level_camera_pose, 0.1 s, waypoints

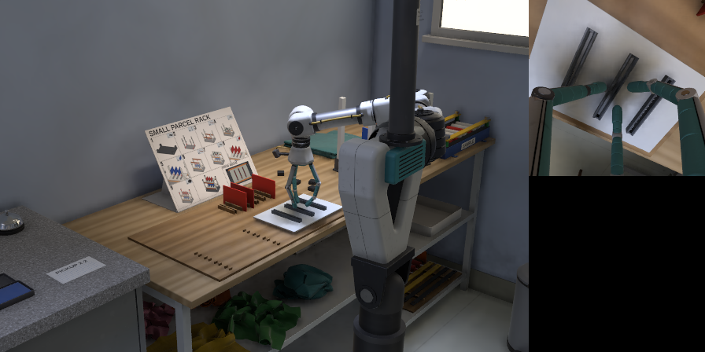R 116 893 2092, 0 100 0, 67 0 75, 34, tips 0 -24 200, 20 12 199, -20 12 199. Base. Camera 945, 0 36 93, 100 0 0
R529723773500600500567500575034t500500500i500500500m500500500 B500500500

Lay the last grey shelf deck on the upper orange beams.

R529725773500600500567500575035t500499500i501500500
